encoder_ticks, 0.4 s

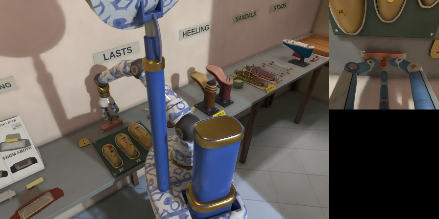R joints -22 56 20 68 -19 61 -37, 554 315 94, -1 -1 -100, 16 99 -1, 29, tips 0 -23 146, 20 11 146, -20 12 146. Torso joints 535. Base. Camera -580 266 922, 78 -20 -59, -29 -96 -5
1799,2680,2275,2817,1832,2737,1623,29,0,-23,146,20,11,146,-20,12,146,535,0,0,2048

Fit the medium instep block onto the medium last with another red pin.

1798,2698,2269,2782,1835,2749,1630,29,0,-23,147,20,11,147,-20,12,146,535,0,0,2048
